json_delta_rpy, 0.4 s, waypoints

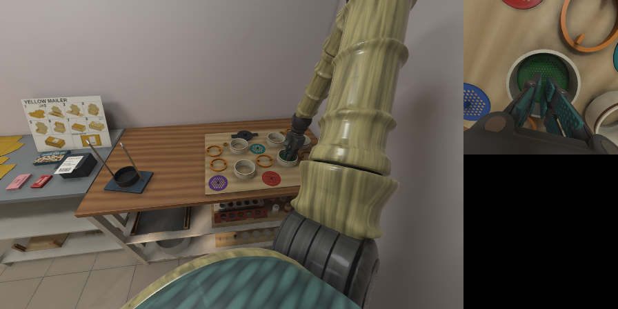R 370 -750 41, 1 0 -100, 93 -37 0, 11. Base. Head -44 43. Camera 110 -58 678, 53 -51 -68, -69 -72 0

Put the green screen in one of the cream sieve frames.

{"arm": {"position": {"x": -0.6, "y": -0.1, "z": 0.3}, "grip": 0.20}, "base": {"forward": -0.1, "left": 0.0, "turn_left": 0.0}}
